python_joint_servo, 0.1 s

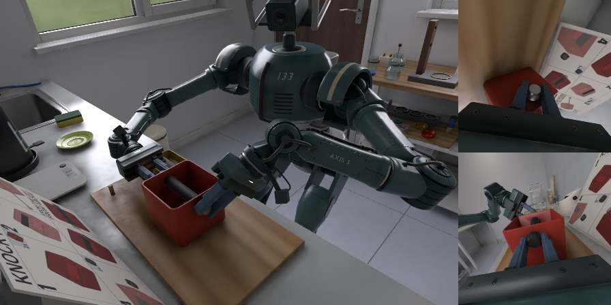R joints 72 27 -73 73 -22 48 -85, 550 45 93, -2 100 -2, 100 2 -1, 27. L joints 66 58 -50 115 65 -66 -46, 549 208 93, 70 -34 -63, 68 2 74, 26. Torso joints 248. Base. Camera 806 594 512, -55 -65 -53, -73 68 -7
right.servo_j([1.249, 0.474, -1.277, 1.273, -0.383, 0.846, -1.480])
right.gripper.move(0.027)
left.servo_j([1.149, 1.017, -0.876, 2.007, 1.129, -1.149, -0.796])
left.gripper.move(0.026)
torso.move(0.248)
base.move(0.000, 0.000, 0.000)

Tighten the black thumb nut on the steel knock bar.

right.servo_j([1.324, 0.493, -1.406, 1.282, -0.237, 0.814, -1.044])
right.gripper.move(0.021)
left.servo_j([0.962, 1.107, -0.856, 2.147, 0.745, -0.862, -0.673])
left.gripper.move(0.014)
